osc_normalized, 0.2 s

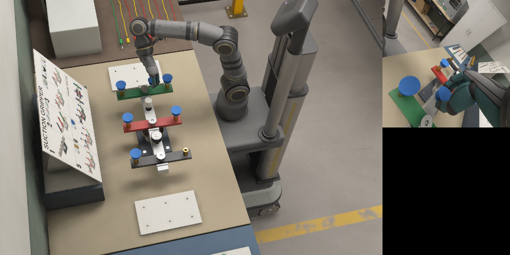R 392 -5 1008, 0 0 -100, -13 99 0, 19, tips 13 22 104, 20 54 105, 6 54 105. Base. Camera 602 1211 2491, -17 -54 -82, -97 23 5

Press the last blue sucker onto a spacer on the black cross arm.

[-0.026, 0.288, 0.041, 0.002, -0.003, 0.214, 0.89, 0.000, 0.000, 0.000, 0.000, 0.000, 0.000, 0.000, 0.000, 0.000, 0.000, 0.000, 0.000]
